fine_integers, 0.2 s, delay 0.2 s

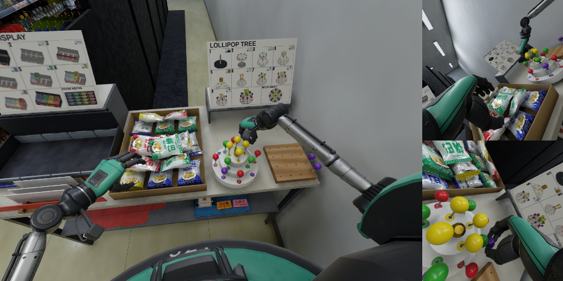R 504 -271 109, -6 -18 -98, 91 40 -13, 19, tips 15 30 124, 24 64 125, 6 63 125, -10 43 56, -22 42 51. L 388 161 187, 43 -36 -82, -62 54 -57, 64, tips 15 -7 124, 21 -86 125, 4 -86 125, -12 -87 121, -27 -89 109. Base. Camera 77 -16 676, 62 -13 -77, -21 -98 0
50394,-27115,10879,16706,25843,-2894,1873,1537,2989,12410,2375,6430,12503,641,6295,12484,-1044,4268,5589,-2191,4177,5112,38757,16103,18684,-11578,25255,-7763,6380,1490,-746,12400,2106,-8609,12544,399,-8644,12525,-1225,-8675,12148,-2742,-8898,10919,0,0,0

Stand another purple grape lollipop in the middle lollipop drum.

50423,-27078,9921,16701,25837,-2885,395,1637,4290,12010,2241,5642,12256,620,5772,12286,-1068,4303,5567,-2150,4174,5114,38747,16108,18688,-11578,25256,-7764,6334,1553,-787,12392,2083,-8682,12543,321,-8649,12526,-1228,-8659,12147,-2740,-8895,10920,10,-7,1
